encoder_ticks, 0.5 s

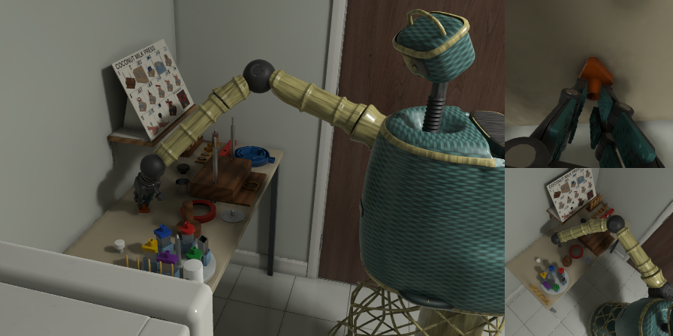R joints 111 21 33 77 88 53 -73, 968 -296 42, 36 -39 -85, 75 66 1, 15. Torso joints 581. Camera 426 1236 1005, 7 -88 -46, -100 -9 2
3315,2284,2420,2930,3045,2653,1212,15,581

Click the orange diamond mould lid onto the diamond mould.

3349,2280,2425,2960,3062,2688,1241,8,581
